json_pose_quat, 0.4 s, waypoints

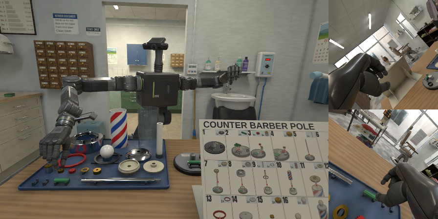R 486 -597 79, 27 -8 -96, 88 -38 28, 13, tips 15 27 125, 15 66 125, 7 43 75, -10 40 66, -22 40 60. L 441 267 366, 48 -51 -71, -39 60 -69, 16, tips 15 -31 124, 21 -62 125, 4 -62 126, -12 -62 122, -28 -65 109. Base. Camera 1103 -506 397, -87 45 -22, 46 89 2
{"right": {"position": [0.486, -0.597, 0.079], "rotation": [0.106, 0.825, 0.548, 0.091], "gripper": 0.013, "thumb": [0.015, 0.027, 0.125], "index": [0.015, 0.066, 0.125], "middle": [0.007, 0.043, 0.075], "ring": [-0.010, 0.040, 0.066], "little": [-0.022, 0.040, 0.060]}, "left": {"position": [0.441, 0.267, 0.366], "rotation": [0.162, -0.286, 0.880, -0.342], "gripper": 0.016, "thumb": [0.015, -0.031, 0.124], "index": [0.021, -0.062, 0.125], "middle": [0.004, -0.062, 0.126], "ring": [-0.012, -0.062, 0.122], "little": [-0.028, -0.065, 0.109]}, "base": [0.000, 0.000, 0.000]}

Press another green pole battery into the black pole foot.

{"right": {"position": [0.487, -0.595, 0.068], "rotation": [0.107, 0.827, 0.544, 0.090], "index": [0.015, 0.066, 0.126], "little": [-0.022, 0.040, 0.059]}, "left": {"index": [0.021, -0.063, 0.126], "middle": [0.004, -0.063, 0.126]}}
